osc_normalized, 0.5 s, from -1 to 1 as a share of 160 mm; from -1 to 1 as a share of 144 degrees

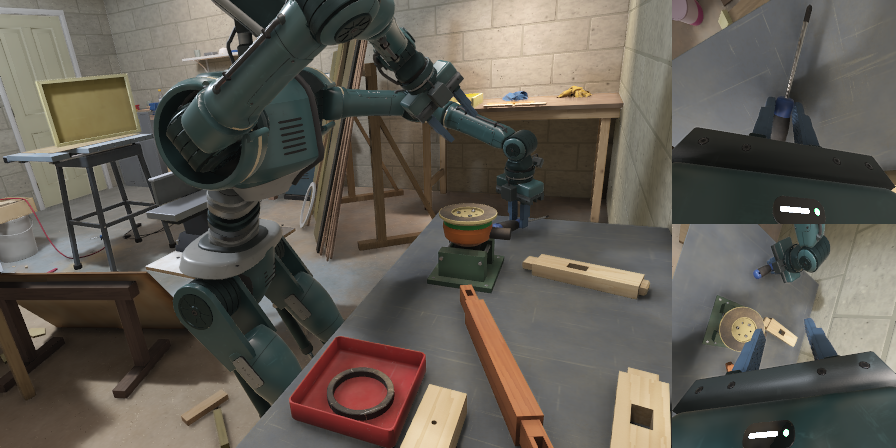R 430 91 1086, 52 44 -73, 66 33 67, 56. L 571 318 793, 4 17 -98, 67 -73 -10, 25. Base. Camera 468 -843 1227, -31 89 -34, 95 29 -10

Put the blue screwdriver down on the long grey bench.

[0.000, 0.000, 0.000, 0.000, 0.000, 0.000, -0.01, -0.003, 0.007, -0.081, 0.000, 0.000, 0.000, 1.00, 0.000, 0.000, 0.000]
